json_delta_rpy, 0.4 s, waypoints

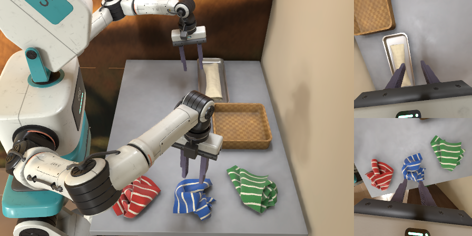R 467 -238 152, -1 0 -100, 87 -49 0, 40. L 546 334 123, 15 -1 -99, -98 12 -15, 54. Base. Camera 357 -829 938, 8 72 -68, 99 -10 0

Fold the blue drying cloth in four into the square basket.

{"right": {"position": {"x": 0.0, "y": 0.0, "z": -0.1}}, "left": {"position": {"x": -47.1, "y": -26.7, "z": 11.5}, "rotation": {"roll": 0.2, "pitch": 5.5, "yaw": 0.1}, "grip": 0.36}, "base": {"forward": -0.1, "left": 0.0, "turn_left": 0.0}}
